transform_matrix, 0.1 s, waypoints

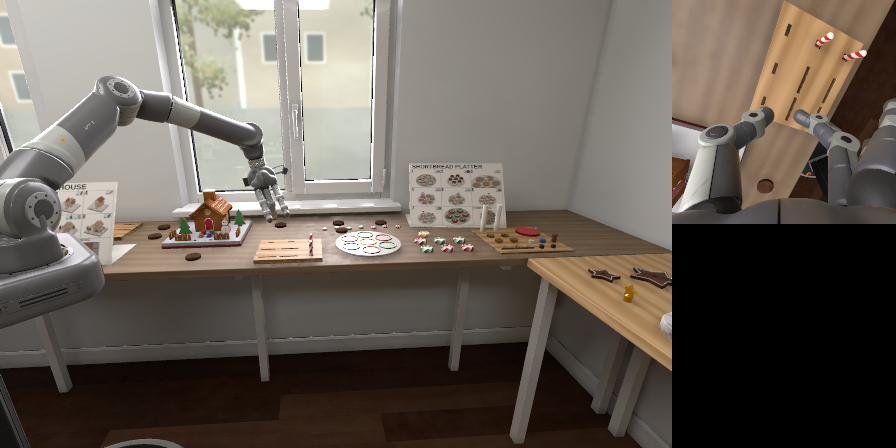R 745 107 146, 14 -15 -98, -44 -90 8, 26, tips 0 -26 176, 30 125 157, 0 23 178, -30 124 157. Base. Camera 14 -875 505, 70 64 -32, 67 -74 -1
matrix: 0.889 -0.437 0.136 0.745 -0.417 -0.896 -0.152 0.107 0.188 0.078 -0.979 0.146; gripper: 0.026; thumb: 0.000 -0.026 0.176; index: 0.030 0.125 0.157; middle: 0.000 0.023 0.178; ring: -0.030 0.124 0.157
base: 0.000 0.000 0.000

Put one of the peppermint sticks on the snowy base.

matrix: 0.918 -0.379 0.118 0.772 -0.365 -0.922 -0.127 0.062 0.157 0.074 -0.985 0.143; index: 0.030 0.125 0.156; middle: 0.000 0.024 0.178
